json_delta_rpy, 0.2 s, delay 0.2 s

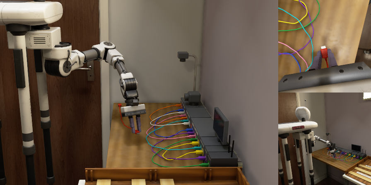R 617 -97 73, 15 -32 -94, -91 -42 0, 20. Base. Camera 590 -1668 728, 2 96 -28, 100 -2 1

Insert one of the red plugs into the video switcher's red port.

{"arm": {"position": {"x": 28.8, "y": 10.1, "z": 2.8}, "rotation": {"roll": -0.4, "pitch": -0.3, "yaw": 8.3}, "grip": 0.00}}
